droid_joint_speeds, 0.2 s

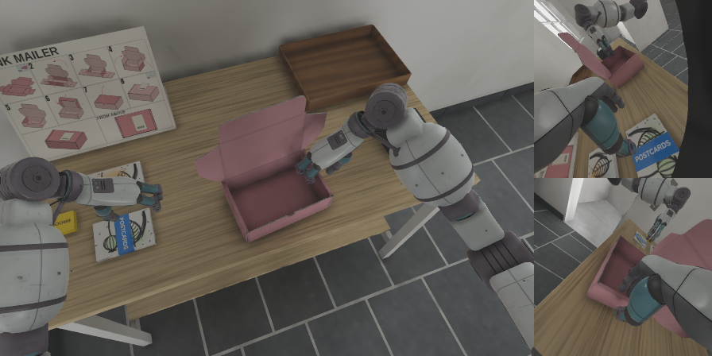R joints 65 31 -23 99 75 -95 -55, 716 -167 881, 11 0 -99, 0 100 0, 36, tips 21 33 153, 30 89 154, 6 90 154. L joints 71 43 -25 84 88 -92 -70, 760 319 891, 10 -4 -99, 0 100 -4, 81, tips 21 -7 154, 30 -108 155, 6 -109 154. Torso joints 421. Base. Camera 329 132 1658, 47 -17 -87, -33 -94 1

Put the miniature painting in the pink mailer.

[0.05, 0.10, 0.09, 0.07, 0.13, -0.11, 0.04, 0.71, 0.000, 0.000, 0.000, 0.000, -0.010, 0.000, 0.000, -0.005, 0.001, 0.45, -0.27, -0.17, -0.88, -0.16, -0.13, -0.45, 0.32, 0.000, 0.000, 0.000, 0.000, 0.000, 0.000, 0.000, 0.000, 0.000, 0.000, 0.000, 0.000, 0.00]
